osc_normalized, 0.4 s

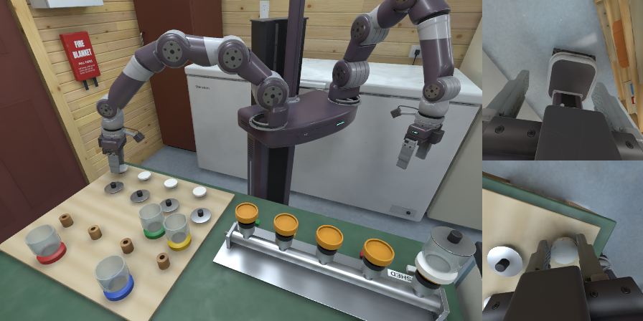R -178 -672 38, -8 -16 -99, -90 44 0, 41. L 391 133 95, 0 0 -100, 0 -100 0, 94. Base. Camera 695 -672 537, -72 42 -54, 51 86 -2

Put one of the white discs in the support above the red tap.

[0.010, 0.006, 0.068, 0.000, 0.000, 0.000, 0.34, 0.000, 0.000, 0.000, 0.000, 0.000, 0.000, -1.00, 0.000, 0.000, 0.000]
